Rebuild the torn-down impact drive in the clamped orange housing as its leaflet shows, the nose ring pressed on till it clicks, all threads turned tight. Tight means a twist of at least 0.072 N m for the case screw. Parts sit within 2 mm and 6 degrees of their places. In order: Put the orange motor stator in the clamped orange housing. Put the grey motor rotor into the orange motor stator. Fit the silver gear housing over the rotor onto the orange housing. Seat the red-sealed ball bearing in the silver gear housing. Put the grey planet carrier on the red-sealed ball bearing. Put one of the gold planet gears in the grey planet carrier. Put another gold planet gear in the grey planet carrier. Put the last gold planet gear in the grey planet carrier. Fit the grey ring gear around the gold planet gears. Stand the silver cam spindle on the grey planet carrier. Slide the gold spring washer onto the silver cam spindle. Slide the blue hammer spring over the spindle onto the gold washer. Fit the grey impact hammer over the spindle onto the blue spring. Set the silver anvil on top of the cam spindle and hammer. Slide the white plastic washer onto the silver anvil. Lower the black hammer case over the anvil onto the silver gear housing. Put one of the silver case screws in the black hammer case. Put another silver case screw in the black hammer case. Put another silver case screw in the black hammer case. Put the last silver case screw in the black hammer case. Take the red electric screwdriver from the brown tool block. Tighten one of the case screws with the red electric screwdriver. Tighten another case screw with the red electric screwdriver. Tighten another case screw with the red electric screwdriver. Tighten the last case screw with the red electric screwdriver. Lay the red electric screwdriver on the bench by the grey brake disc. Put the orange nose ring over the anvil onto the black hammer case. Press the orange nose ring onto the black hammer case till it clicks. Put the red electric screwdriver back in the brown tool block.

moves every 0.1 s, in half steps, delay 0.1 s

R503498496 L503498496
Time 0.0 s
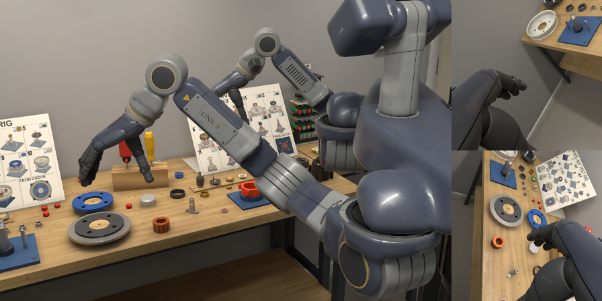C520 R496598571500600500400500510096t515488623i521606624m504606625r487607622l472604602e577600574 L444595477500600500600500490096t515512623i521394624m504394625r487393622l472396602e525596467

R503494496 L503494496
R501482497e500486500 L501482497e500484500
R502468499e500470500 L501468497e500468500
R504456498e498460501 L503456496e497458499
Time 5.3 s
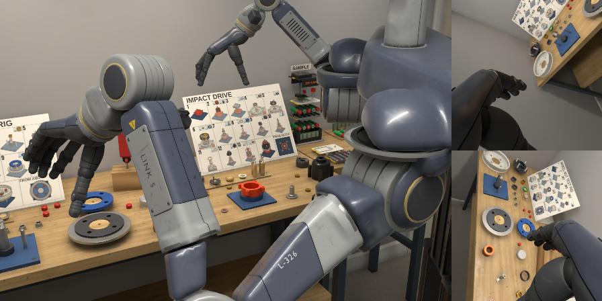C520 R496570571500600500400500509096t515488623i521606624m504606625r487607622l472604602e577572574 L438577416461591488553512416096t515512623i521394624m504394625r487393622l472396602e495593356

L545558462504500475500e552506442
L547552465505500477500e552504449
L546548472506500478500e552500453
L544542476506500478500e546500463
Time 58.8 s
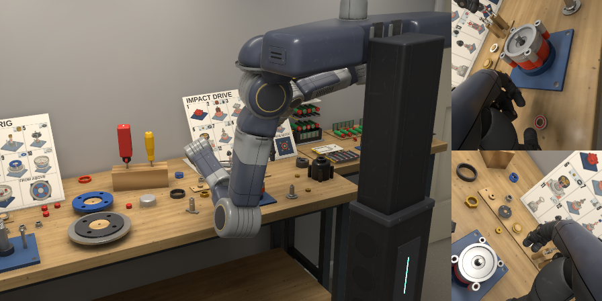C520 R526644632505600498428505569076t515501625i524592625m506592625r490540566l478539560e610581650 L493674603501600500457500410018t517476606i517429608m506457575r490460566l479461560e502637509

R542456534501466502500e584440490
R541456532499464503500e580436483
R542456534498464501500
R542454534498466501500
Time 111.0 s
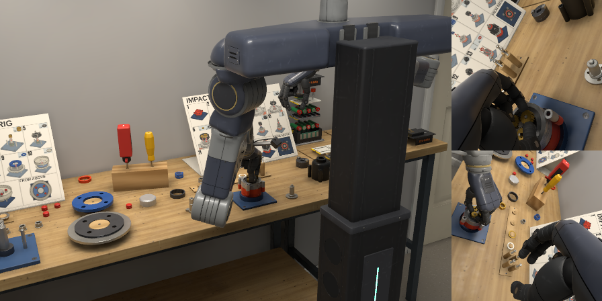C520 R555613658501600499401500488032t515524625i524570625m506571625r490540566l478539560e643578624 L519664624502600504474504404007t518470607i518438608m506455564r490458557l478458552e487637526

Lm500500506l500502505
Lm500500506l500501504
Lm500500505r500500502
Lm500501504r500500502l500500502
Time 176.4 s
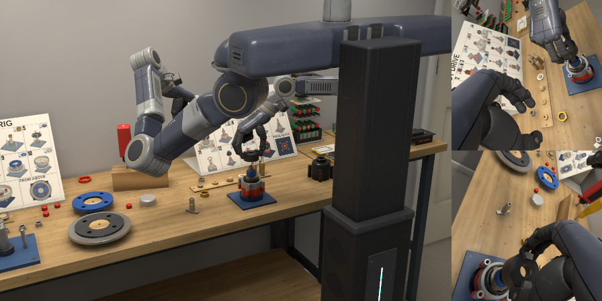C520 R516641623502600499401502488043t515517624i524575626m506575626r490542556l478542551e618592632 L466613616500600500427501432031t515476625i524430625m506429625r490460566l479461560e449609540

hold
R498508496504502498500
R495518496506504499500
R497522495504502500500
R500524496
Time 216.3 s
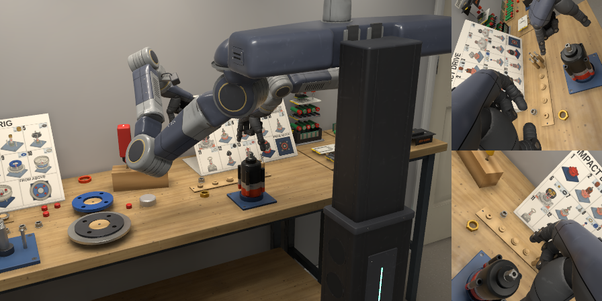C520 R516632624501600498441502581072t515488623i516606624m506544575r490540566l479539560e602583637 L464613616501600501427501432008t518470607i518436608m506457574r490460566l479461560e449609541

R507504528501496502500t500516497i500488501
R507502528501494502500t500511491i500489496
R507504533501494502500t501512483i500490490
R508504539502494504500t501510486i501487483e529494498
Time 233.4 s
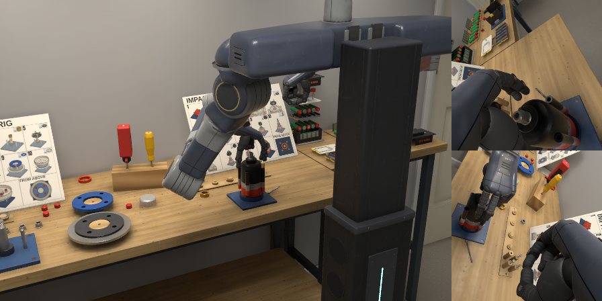C520 R555613658500600499401500488000t517539606i519550607m507544567r490542560l479540554e646566625 L516648623500600500418500443082t515502625i523404626m506405625r490460567l479461560e469626544

hold
hold
hold
Lt500496500i501504500m500505500
hold
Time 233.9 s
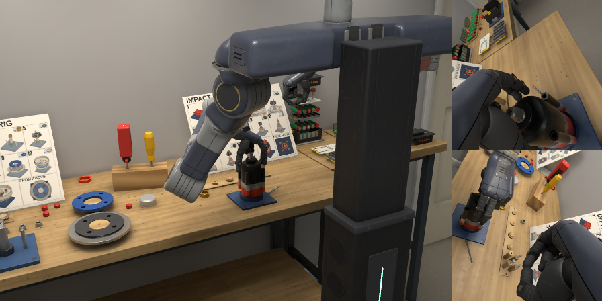C520 R555613658500600499401500488000t517539606i519550607m507544567r490542560l479540554e646566625 L516650623500600500418500443081t515502625i523405626m506405625r490460567l479461560e470627542

Lt500496500i500504500m500505500
Lt500497500i500504500m500505500
Lt500497500i500504500m500505500
Lt500497500i500504500m500505500
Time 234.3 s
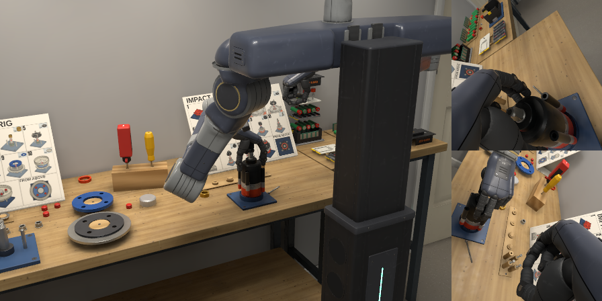C520 R555613658500600499401500488000t517539606i519550607m507544567r490542560l479540554e646566625 L516650623500600500418500443070t515497625i524411626m506412625r490460567l479461560e470627542

Lt500497500i500504500m500501500
Lt500497500i500504500
Lt500496500i500504500m500499500
Li500499500
Lt500496500
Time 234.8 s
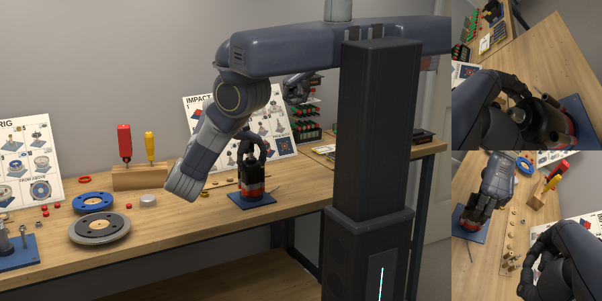C520 R555613658500600499401500488000t517539606i519550607m507544567r490542560l479540554e646566625 L516650623500600500418500443063t515491625i524413626m506413626r490460567l479461560e470627542

Lt500500499i500501500m500501500
Lt500496500i500504500m500503500r500500498l500500499
Lt500491500i499506500m500506499r500500497l501500497
Lt500489500i499506500m500506499r500500497
Lt501489499i499507499m500507499r500500497l501500497
Lt501489499r500500497
Lr500500497l500500498
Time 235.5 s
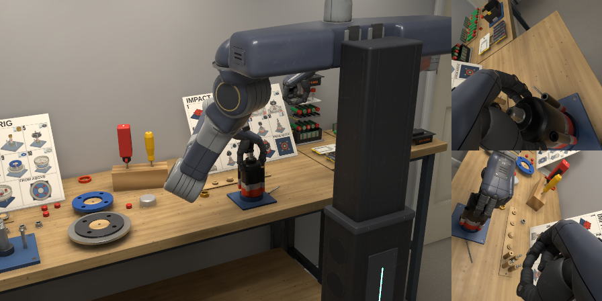C520 R555613658500600499401500488000t517539606i519550607m507544567r490542560l479540554e646566625 L516650623500600500418500443059t515490624i524415625m506415625r490460563l479461556e470627542

Lr500500497l500500498
hold
L501498497i500506500r500499497l500499498
hold
L500496500502496499500
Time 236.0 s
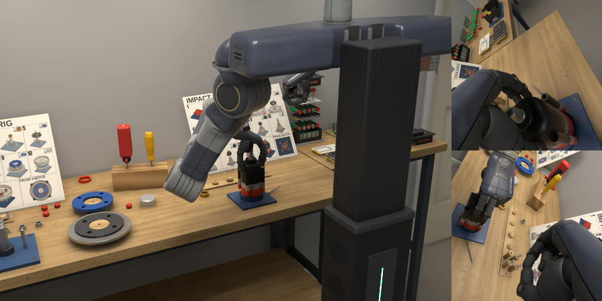C520 R555613658500600499401500488000t517539606i519550607m507544567r490542560l479540554e646566625 L516650623500600500418500443059t515490624i524416625m506415625r491459558l479460553e470627542

L501498502i499506500r499499498l500499498
hold
L499500498500500500500
Lt500488499m500505499r500498499l500499499
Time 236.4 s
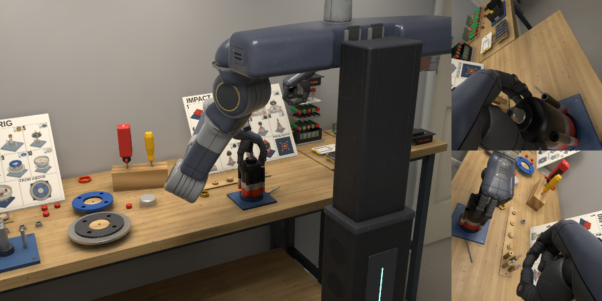C520 R555613658500600499401500488000t517539606i519550607m507544567r490542560l479540554e646566625 L516650623500600500419500441059t515490624i524416625m506415625r490458556l478459551e471627542

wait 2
R491524489500510500500t501502500i500499500m500500501l500500501 Lt500494500i500503500m500503500r500501500
R482552480500522500500t501498500i500505500m500500502r500500502l500500502 L499498498t500501500i500501500m500501500
R476574472502530499500t501494501i499510501r500500503l501498503 Lt500502500i500499500m500499500
R472584470501534497500t500492501i498511500m500500502l501498503 Lt500502500i500497500m500497500
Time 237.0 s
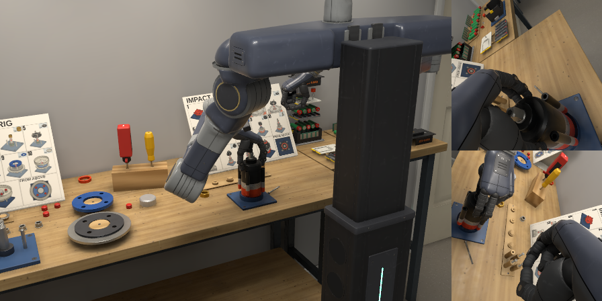C520 R553621656501600499400501499000t518538606i519553607m507544569r490542562l479540556e647569624 L516650623500600500419500441061t516492624i524415625m506415625r490458556l478458551e471627542

R470588466500536500500t500495500i499507500m500500502r500500502e491514505 Lt500503500i500496500m500496500
R470590466501536502500m500500502r500500502l500500501e487506509 L500496496t500507500i500493500m500494500r500501502l500501501
R472590465502536499500i500501500m500500502l500501501e478516514 L500492496t500506500r500501504l501502505
R472588465502536499500m500500503r500499501 L499486498r500501507l500501503
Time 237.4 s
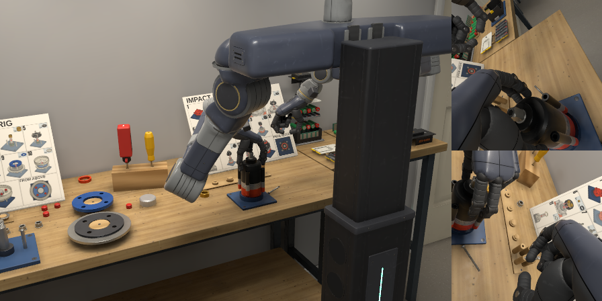C520 R547639650501600499403501523006t518532606i518562608m507544571r490542564l479538558e645571625 L516650623500600500419500441070t515495624i524410625m506410625r490458556l478458551e471627542

R470588466501536502500r500499501l500501501 L499468498r500501506l501501505
R471590468501536502500 L501450497l500500503
R474590473502534499500 L501440497r500500502l500500503
R479588478502528499500 L495436496i499500500r500500502l500500502e476472527
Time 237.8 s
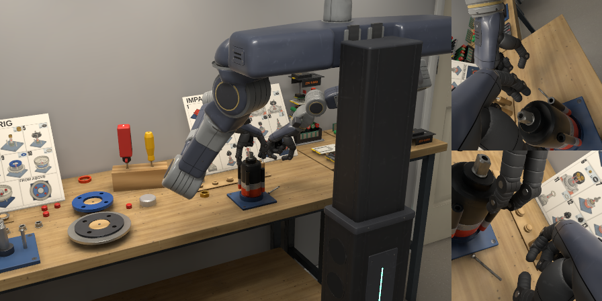C520 R540659643500600498412501548007t518532606i518563608m507544574r490541565l479539559e639587625 L516643623500600501419501441076t515499624i524407625m506408625r490460563l478460557e469625545

R488574486502518499500 L473440492500498500500r500500502e470472516
R495554491502508499500 L444448490500496500500
R500528496 L424456487500494500500l501500501
R501508497 L414462486500494500500
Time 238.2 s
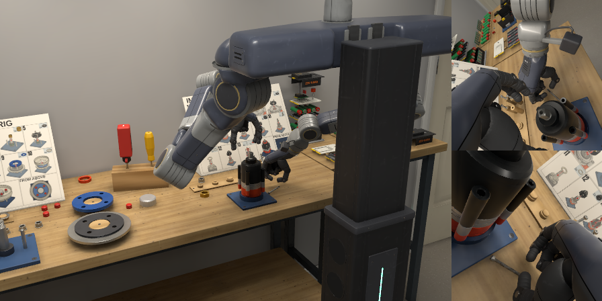C520 R537675640501600498420502560007t518532606i518563608m507544574r490541566l479539560e634604619 L510630622500600501420501440076t515499624i523407625m506408625r490460566l478460558e463619548

L412466485500494500500l500501501
L412466485500494500500
L412466485500494500500
L412466485498494501500
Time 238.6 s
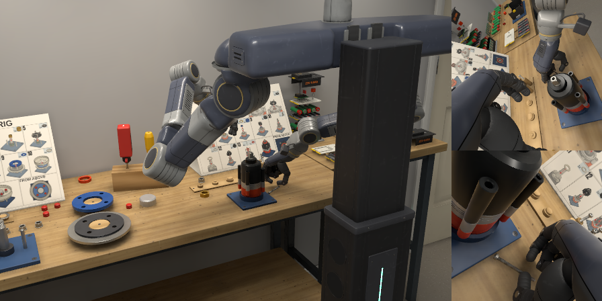C520 R537677639501600498420502560007t518532606i518563608m507544574r490541566l479539560e634605618 L490622619500600501423501436076t515499624i523407625m506408625r490460566l478461560e457616544

L413468484498496501500e466470489
L419470485500496500500e468470488
L434474488500494500500
L451480490
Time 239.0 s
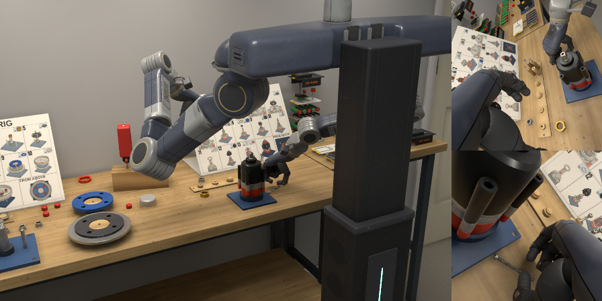C520 R537676639501600498420502560007t518532606i518563608m507544574r490541566l479539560e634605619 L471615617501600501425501433076t515499624i523407625m506408625r490460566l478461560e451611541

L475488496
L494496497
hold
hold
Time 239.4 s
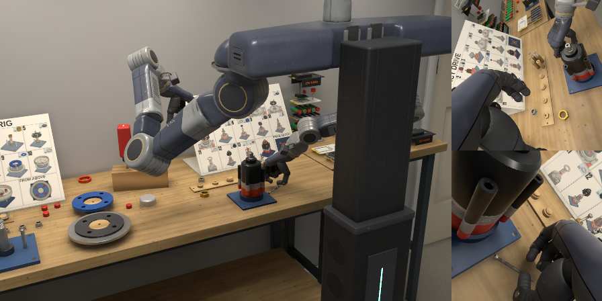C520 R537676639501600498420502560007t518532606i518563608m507544574r490541566l479539560e634605619 L464613616501600500427501432076t515499624i523407625m506408625r490460566l478461560e448608540

hold
hold
L503500501
R503498501 L504500500
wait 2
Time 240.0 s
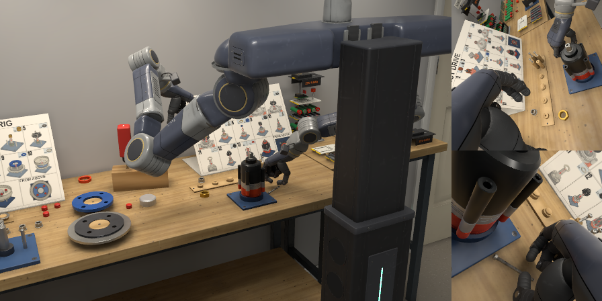C520 R537676640501600499420502560007t518532606i518563608m507544574r490541566l479539560e634605619 L465613616500600500427501432076t515499624i523407625m506408625r490460566l478461560e449608540

hold
R499514498
R498528496
R498530496
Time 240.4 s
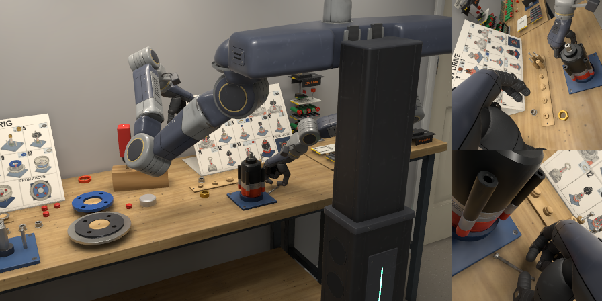C520 R537679640501600498420502560007t518532606i518563608m507544574r490541566l479539560e634605618 L465613616500600500427501432076t515499624i523407625m506408625r490460566l478461560e449608540

R501524497e494508497
R501514497e496502500
Re498500501
hold
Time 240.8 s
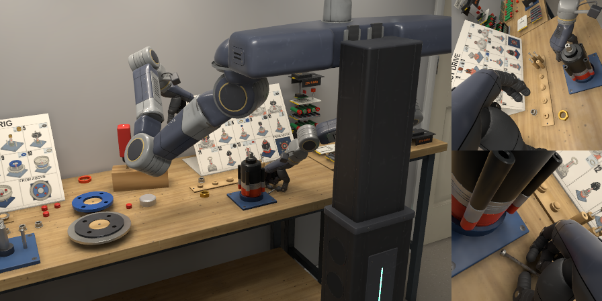C520 R537683640501600499420501560006t518532606i518562607m507544574r490541566l479539560e633607617 L465613616500600500427501432076t515499624i523407625m506408625r490460566l478461560e449608540

hold
Rt500505500i500496501
hold
Ri501496500
Ri501495500
hold
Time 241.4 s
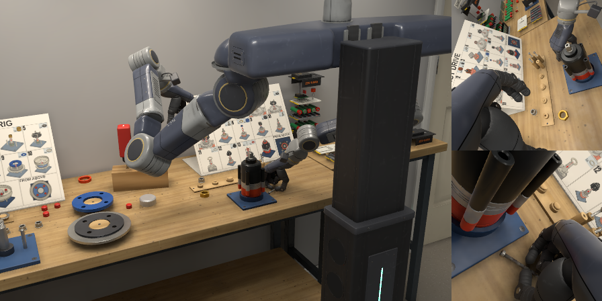C520 R537683640501600499420501560000t518536606i518559607m507544574r490541566l479539560e633608617 L465613616500600500427501432076t515499624i523407625m506408625r490460566l478461560e449608540

Rt500501500i500496501
Rt500502500i500496500
Rt500502500i500496500
Rt500503500
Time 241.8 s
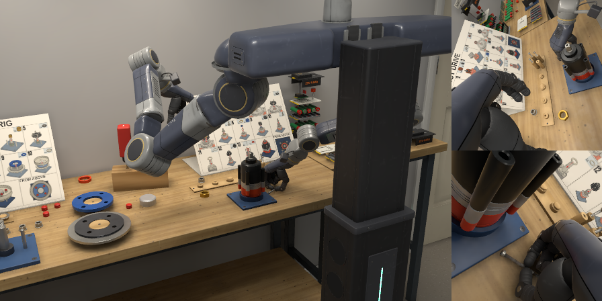C520 R537683640501600499420501560000t518538606i519554607m507544574r490541566l479539560e633608617 L465613616500600500427501432076t515499624i523407625m506408625r490460566l478461560e449608540

Rt500500499i500499500
Rt500503498i500497498m500500498r500500498l500500498
R504502498m500500497r500500497
R504490498i501497498m500500497l501500497
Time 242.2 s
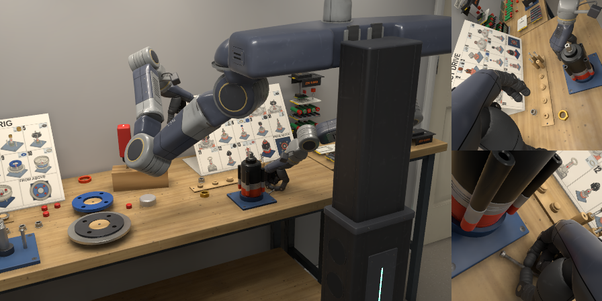C520 R537683640501600499420501560000t518538606i519553607m507544573r490541565l479539559e633607617 L465613616500600500427501432076t515499624i523407625m506408625r490460566l478461560e449608540

R504470498t501504498i501496498m500500497r500500497
R502450499m500500497r500500497l501501498
R502436499499500503500m500500497l500500498e511466519
R506430506494502506500m500500497r500500497l500500498
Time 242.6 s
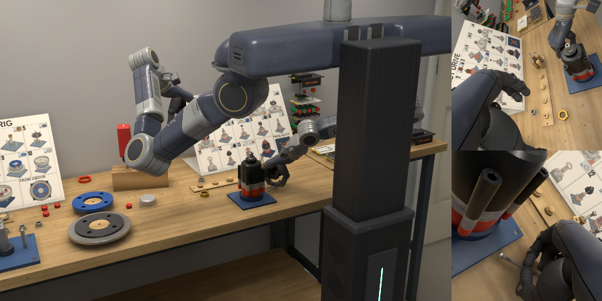C520 R537675640501600498420501560000t518539606i519553607m507544569r490541561l479540556e635603620 L465613616500600500427501432076t515499624i523407625m506408625r490460566l478461560e449608540

R513434511484506513500
R519442514477506520500m500500497r500501497l500501498
R522454515475506521500
R520460516475506521500
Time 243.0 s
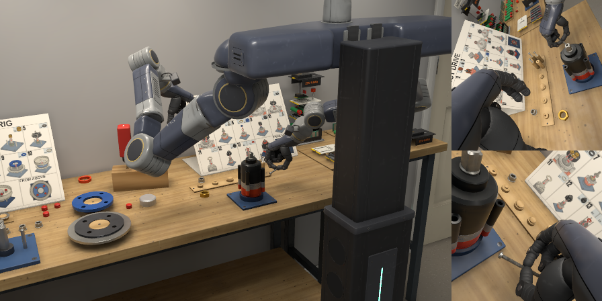C520 R539663642491599488422501562000t518539606i519552607m507544566r491541558l479540553e641595621 L465613616500600500427501432076t515499624i523407625m506408625r490460566l478461560e449608540

R520460516475506521500m500501498r499501499l500501498
R520460516475508521500e528472489
R519462514475508521500e526492481
R519464514475508521500r500501499e524514473
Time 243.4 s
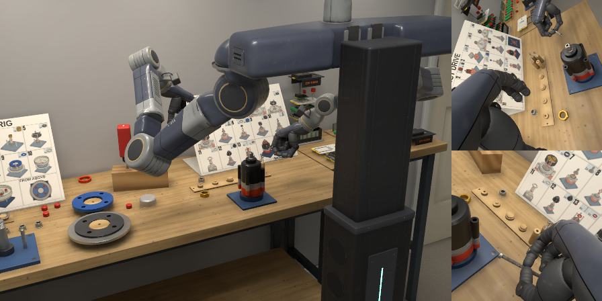C520 R543654645475593471425500566000t518539606i519552607m507545563r490542557l478541551e648587619 L465613616500600500427501432076t515499624i523407625m506408625r490460566l478461560e449608540

R518464513476506522500e519530469
R517466511479506521500
R514472508482504517500
R509480504485502510500
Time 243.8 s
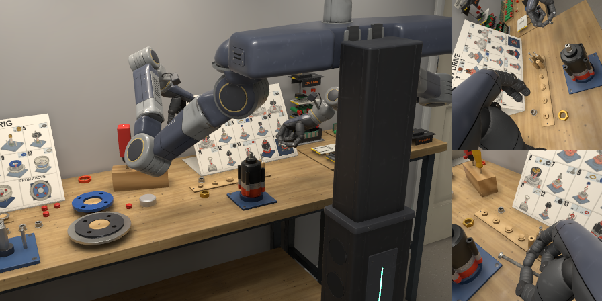C520 R547646648459581458429500570000t518539606i519552607m507545563r490543556l478541551e653591612 L465613616500600500427501432076t515499624i523407625m506408625r490460566l478461560e449608540

hold
hold
hold
hold
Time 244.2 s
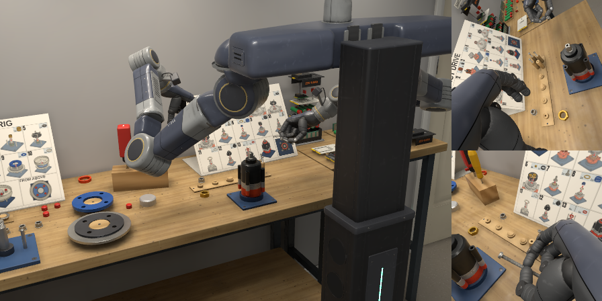C520 R548643649455576454429502571000t518539606i519552607m507545563r490543556l478541551e653594610 L465613616500600500427501432076t515499624i523407625m506408625r490460566l478461560e449608540

hold
R501500497
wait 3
Lm500501500
Lt499503500i498496500m499514497
Lt499507500i495491500m499535482
Lt500511499i493489499m500541463
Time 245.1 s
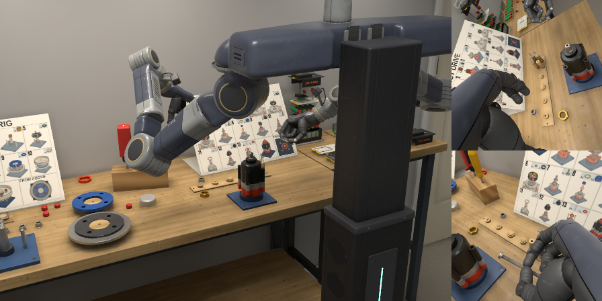C520 R548643649455576454429502571000t518539606i519552607m507545563r490543556l478541551e653594610 L465613616500600500427501432075t515501624i522404625m505418623r490460566l478461560e449608540

Lt500509498i494492498m501530455
Li497497499
hold
Lt500501500
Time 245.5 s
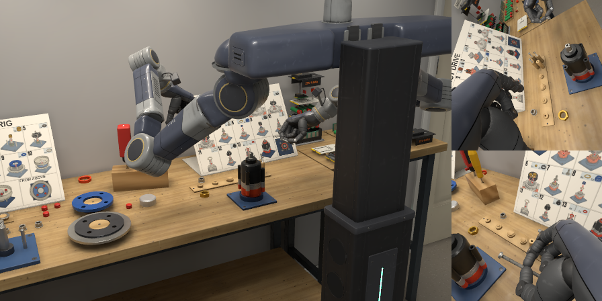C520 R548643649455576454429502571000t518539606i519552607m507545563r490543556l478541551e653594610 L465613616500600500427501432071t515511623i515394624m506456576r490460566l478461560e449608540

hold
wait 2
Rt501506498i501493496m500500501r500500501l500500501
Rt501510495i502490493
hold
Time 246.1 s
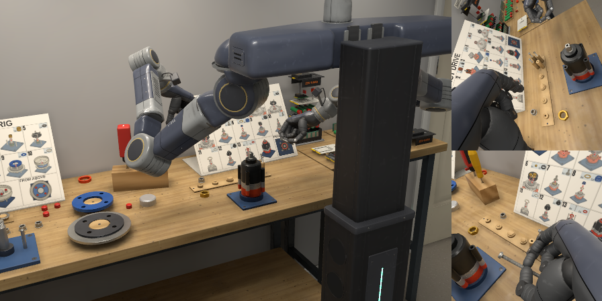C520 R548643649455576454429502571000t518539606i519552607m507545563r490543556l478542551e653594610 L465613616500600500427501432071t515512623i515395624m506456575r490460566l478461560e449608540

Rt501510495i502489493m500500499r500501499
Rl500500499
hold
hold
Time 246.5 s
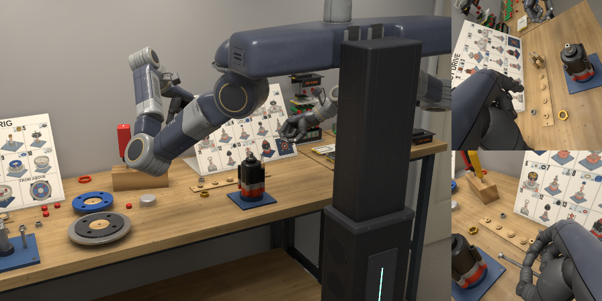C520 R548643649455576454429502571000t518539606i520552608m507545563r490543556l478542551e653594610 L465613616500600500427501432071t515512623i515395624m506456575r490460566l478461560e449608540

hold
hold
L518502504503494494500t500487502i499507502
L540506510506486485500t500484500i499511501
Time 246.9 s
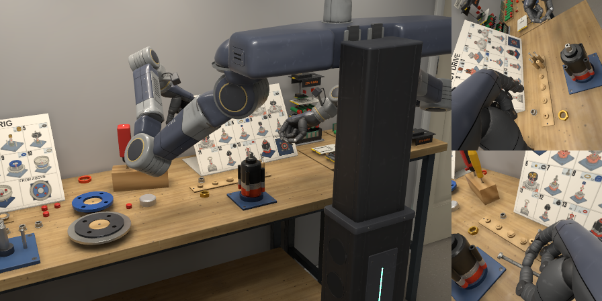C520 R548643649455576454429502571000t518539606i520552608m507545563r490543556l478542551e653594610 L465613616501600501427501432070t515512623i515395624m506456575r490460566l478461560e449608540

L555510513507482480500t500485497i500511501
L563512515509480479500t500489490i500511495
L567512518510478476500t501488484i500512488
L567512518510478476500t501490487i501513483
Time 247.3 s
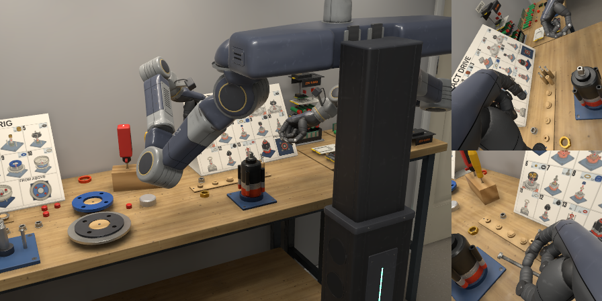C520 R548643649455576454429502571000t518539606i520552608m507545563r490543556l478542551e653594610 L478615620515599508439516423041t515491617i515412623m506456575r490460566l478461560e455616539

L567514518510478476500t501487492i501510488
Rt502510495i502489492 L569514517510480476500t501490497i502510494e551540481
L569514517510480476500t501488499i501510499
L567514518510478476500t501495500i501506500
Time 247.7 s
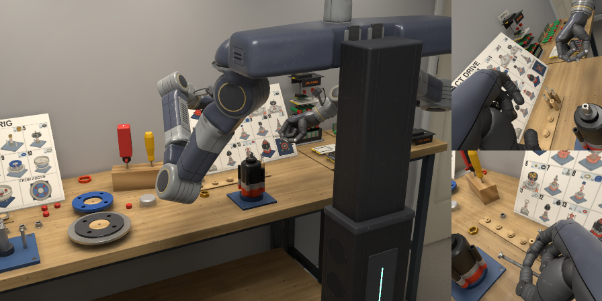C520 R548643649455576454429502571000t518539606i519552608m507545563r490543556l478542551e653594610 L494618625531593518456531416019t517476607i517427608m506456575r490460566l478461560e466626536

L569514517510478476500t499502499i500501499m500500499r500500499l501500499
L566514516510478476500t499506500i500503500r500500501l501500500
L566514516510478476500t500501500i500505500r500500501
L569514517510478476500t501497500
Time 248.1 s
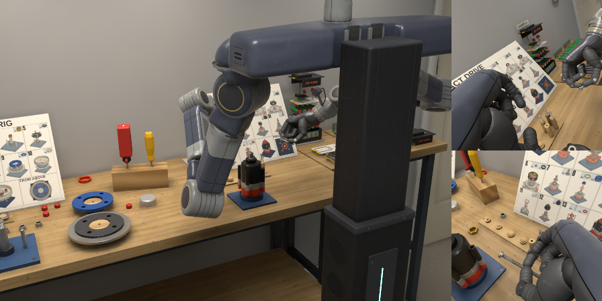C520 R548643649455576453429502571000t518539606i519552608m507545563r490543556l478542551e653594610 L509621630543585530478543412017t516477606i517433608m506456574r490460566l479461559e481634530

L569514517512478475500t501496500i500502500m500500501
L569516517510478476500t500497500
L566516516511478478500t500499499i500503499m500500499r500500499l500500499
L562514514511480478500t500498500i500501500m500499500l499500500
